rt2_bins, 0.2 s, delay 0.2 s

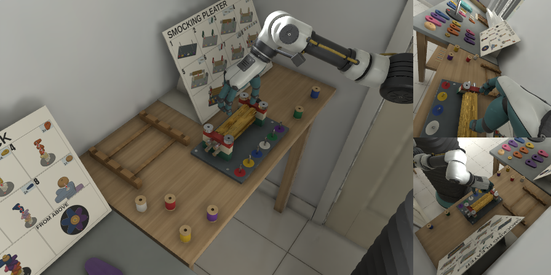R 519 -359 153, 0 0 -100, 80 60 0, 67, tips 15 4 125, 23 85 126, 6 88 125, -10 40 66, -21 39 60. Base. Camera 536 402 789, 6 -70 -71, -99 -12 3

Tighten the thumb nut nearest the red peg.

0 131 143 119 128 128 136 155 128 132 128 128 127 128 128 125 128 128 128 128 128 128 128 128 128 128
